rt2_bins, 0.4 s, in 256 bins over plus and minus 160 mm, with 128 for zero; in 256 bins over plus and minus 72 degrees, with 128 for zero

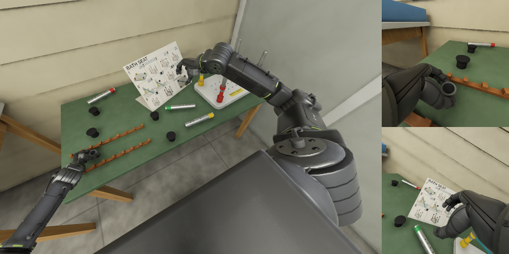R 564 -247 316, 30 25 -92, 94 8 33, 49, tips 12 9 104, 20 70 106, 5 69 105, -8 34 55, -18 33 50. L 593 279 27, 44 -51 -74, -76 -65 0, 32, tips 13 -15 104, 20 -58 105, 5 -60 105, -8 -34 55, -18 -33 50. Base. Camera 116 -35 652, 49 -28 -82, -49 -87 0

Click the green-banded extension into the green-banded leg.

0 128 128 128 128 128 128 101 128 128 128 128 128 128 128 128 128 128 128 128 128 128 128 128 128 131 128 128 128 212 128 121 127 128 129 127 128 132 127 128 128 125 128 128 126 128 128 128
